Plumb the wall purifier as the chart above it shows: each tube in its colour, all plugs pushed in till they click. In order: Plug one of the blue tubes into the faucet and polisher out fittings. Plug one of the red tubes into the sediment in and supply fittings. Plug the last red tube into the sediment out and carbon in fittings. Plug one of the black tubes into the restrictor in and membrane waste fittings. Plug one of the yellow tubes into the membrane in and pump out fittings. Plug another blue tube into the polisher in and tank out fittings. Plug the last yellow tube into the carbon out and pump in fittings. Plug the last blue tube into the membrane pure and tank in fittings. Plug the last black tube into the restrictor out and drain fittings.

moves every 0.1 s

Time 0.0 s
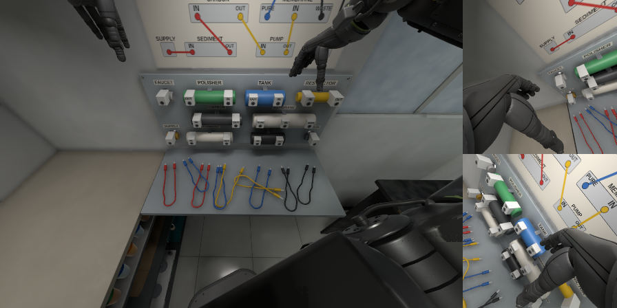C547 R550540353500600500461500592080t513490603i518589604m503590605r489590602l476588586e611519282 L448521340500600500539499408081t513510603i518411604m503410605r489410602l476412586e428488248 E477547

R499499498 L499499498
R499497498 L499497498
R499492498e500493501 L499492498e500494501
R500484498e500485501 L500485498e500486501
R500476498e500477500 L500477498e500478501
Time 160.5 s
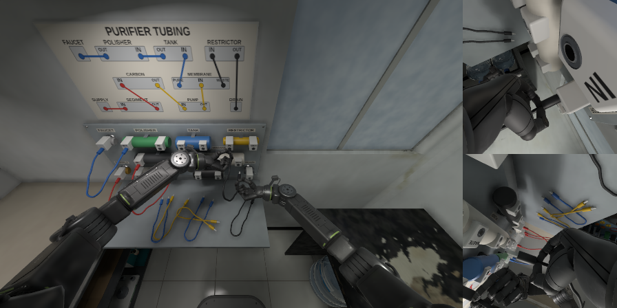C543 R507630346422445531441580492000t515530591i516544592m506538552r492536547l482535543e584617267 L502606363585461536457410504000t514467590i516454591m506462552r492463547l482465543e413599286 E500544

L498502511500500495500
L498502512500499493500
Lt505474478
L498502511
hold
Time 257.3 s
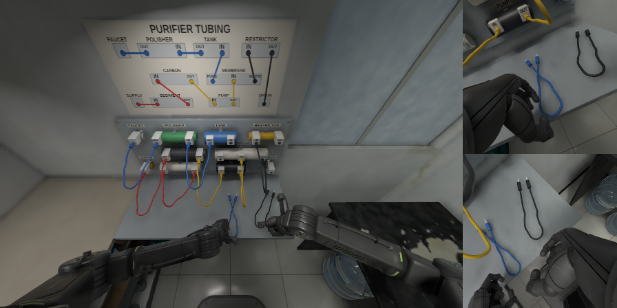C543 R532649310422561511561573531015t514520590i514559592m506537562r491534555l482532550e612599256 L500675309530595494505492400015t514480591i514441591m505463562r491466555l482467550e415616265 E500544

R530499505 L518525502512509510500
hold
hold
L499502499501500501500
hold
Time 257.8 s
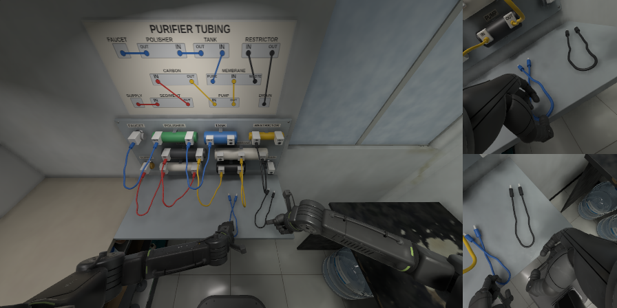C543 R537649311424565508564571530015t514520590i514559592m506537562r491534555l482532550e616594256 L503680310524597500500500400015t514480591i514441591m505463562r491466555l482467550e422619265 E500544

L499500499
hold
hold
R499499499
R498499499 L497500500
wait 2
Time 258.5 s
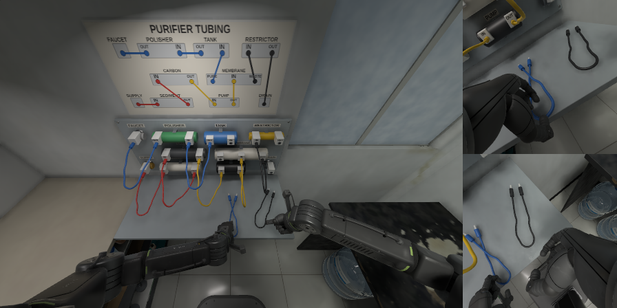C543 R537649311424565508564571530015t514520590i514559592m506537562r491534555l482532550e615594256 L503681310524597500500500400015t514480591i514441591m505463562r491466555l482467550e422619265 E500544

hold
hold
L501506499
L502513499500500499500
L502517499
L500517499e506503499
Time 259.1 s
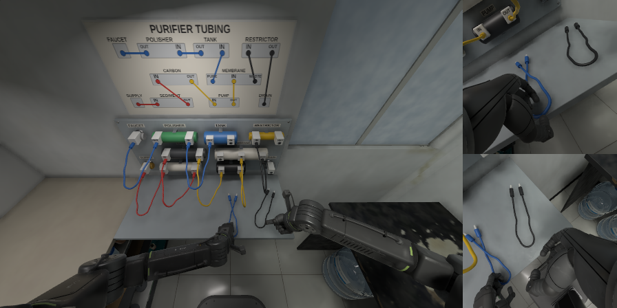C543 R537649311424565508564571530015t514520590i514559592m506537562r491534555l482532550e615594256 L503684310524597500500500400015t514480591i514441591m505463562r491466555l482467550e423620265 E500544

L494512499
L487507499
L478503499
L471501499
L462500499e471488495
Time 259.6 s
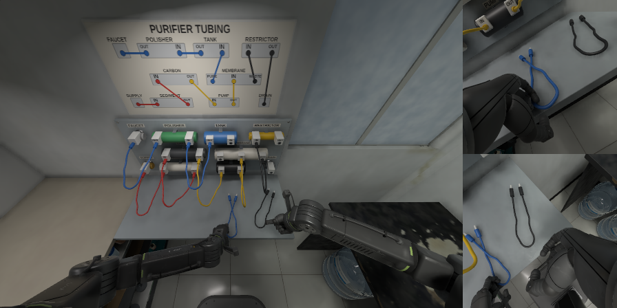C543 R537649311424565508564571530015t514520590i514559592m506537562r491534555l482532550e615594256 L498687310524597500500500400015t514480591i514441591m505463562r491466555l482467550e419619263 E500544

L456499500e466485494
L452499500e464482493
L450500500e465481492
L450500500e466480491
L450500500e468479490
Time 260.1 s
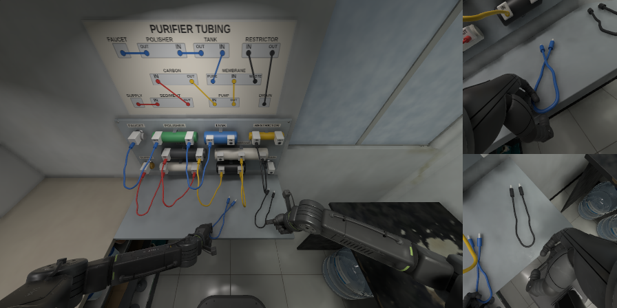C543 R537649311424565508564571530015t514520590i514559592m506537562r491534555l482532550e615594256 L477687311524597500500500400015t514480591i514441591m505463562r491466555l482467550e405612260 E500544

L450500500e470479490
L450500500e472478489
L450500500e473478489
L450500499e475478489
L450500499e477479489
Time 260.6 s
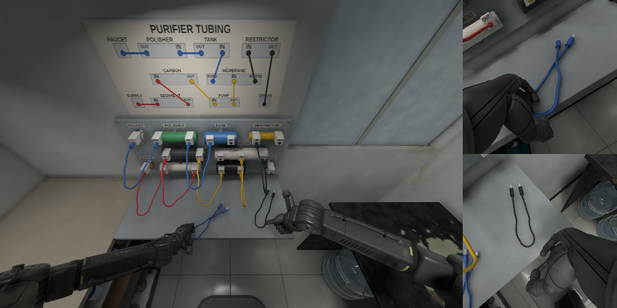C543 R537649311424565508564571530015t514520590i514559592m506537562r491534555l482532550e616594256 L457687311525597500500500400015t514480591i514441591m505463562r491466555l482467550e393603256 E500544

L452500499e480480490
L458500500
L466498500i499501500
L479490500
L491481501500499500500
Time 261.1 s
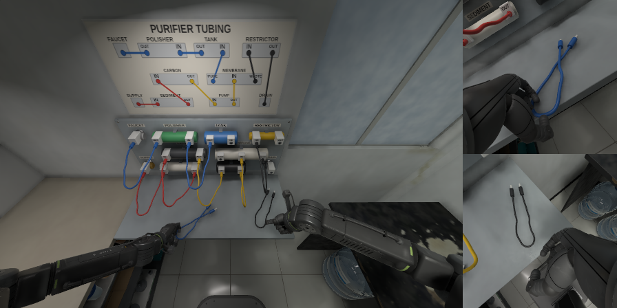C543 R537649311425565508564571530015t514520590i514559592m506537562r491534555l482532550e616594256 L442686311524597500500500400014t514480591i514442591m505463562r491466555l482467550e387595252 E500544

L510474508500495497500
L527472515501491494500
L543476523501486491500i500499500
L551480528502484489500e523523518
L550485527502484489500
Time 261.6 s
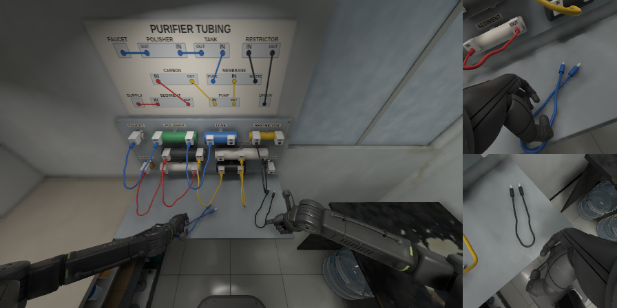C543 R537649311425565508564571530015t514520590i514559592m506537562r491534555l482532550e616594256 L456676319534594506516501401014t514479591i514442592m505463562r491466555l482467550e389597255 E500544

L542488523502486490500
L528493515501490493500
hold
L505498502
hold
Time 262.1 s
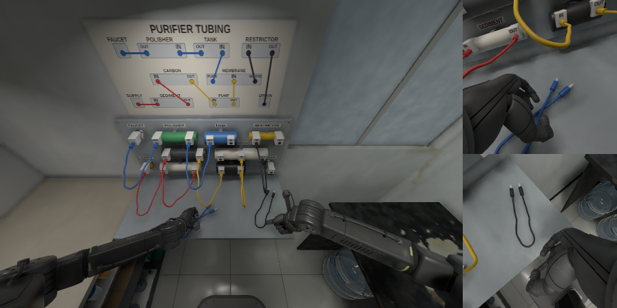C543 R537649311424565508564571530015t514520590i514559592m506537562r491534555l482532550e616594256 L465674324540591511526500404014t514479591i514441592m505463562r491466555l482467550e396604259 E500544

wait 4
L500500499
L501500499
hold
hold
hold
L512504509499498504500t500503500i500497500
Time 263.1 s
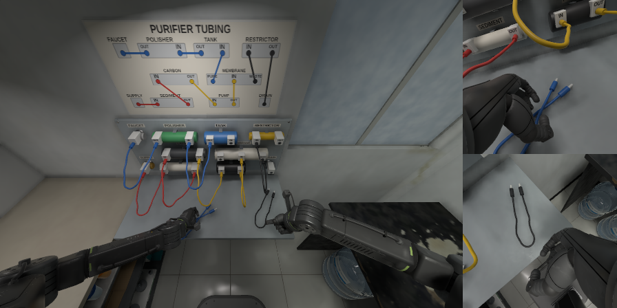C543 R537649311424565508564571530015t514520590i514559592m506537562r491534555l482532550e616594256 L465674324540591511526500404014t514479591i514441592m505463562r491466555l482467550e396604259 E500544

L524508520498496508500t499508500i499492500
L536512529496495512500t498509500i499492500
L540515533496494513500t499506500e556520538
L535519529496495511500t500503500
L525522522
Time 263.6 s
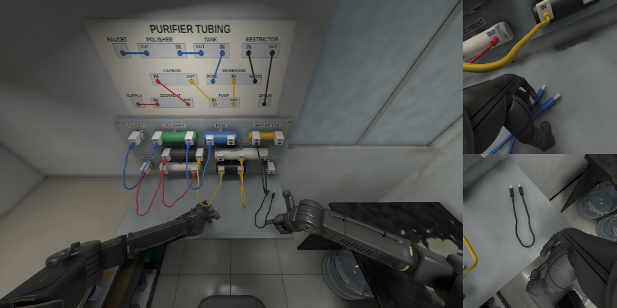C543 R537649311425565508564571530015t514520590i514559592m506537562r491534555l482532550e615594256 L477680335526596509532500405028t513488591i513433592m505463562r491466555l482467550e413611270 E500544

L513523513499498504500
L504520506
L497513502
L492506501
L487502502
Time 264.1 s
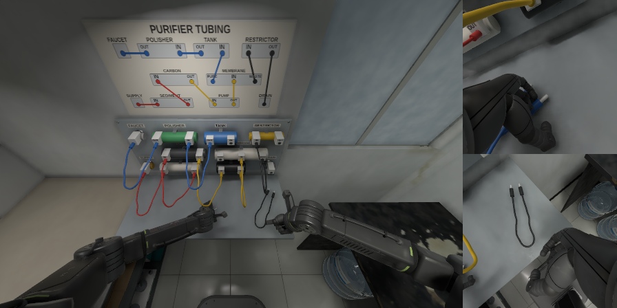C543 R537649311424565508564571530015t514520590i514559592m506537562r491534555l482532550e615594256 L479687339523597508534500406028t513489591i513433592m505463562r491466555l482467550e420614273 E500544

L484500503m500500501
L483500503
L484499502
L489500500
L495500497
